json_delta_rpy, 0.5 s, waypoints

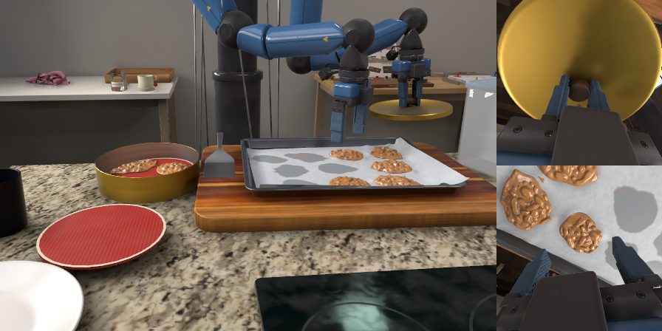R 401 239 90, 0 0 -100, 69 -72 0, 94. L 185 489 115, 3 10 -99, 7 -99 -9, 30. Base. Camera 1324 -80 369, -93 8 -36, 8 100 0

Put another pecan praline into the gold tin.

{"right": {"position": {"x": 8.5, "y": -0.9, "z": -26.3}, "rotation": {"roll": 0.0, "pitch": 0.1, "yaw": 16.4}, "grip": 0.97}, "left": {"position": {"x": -0.1, "y": 0.0, "z": 0.3}, "grip": 0.00}, "base": {"forward": 0.1, "left": 0.0, "turn_left": 0.0}}
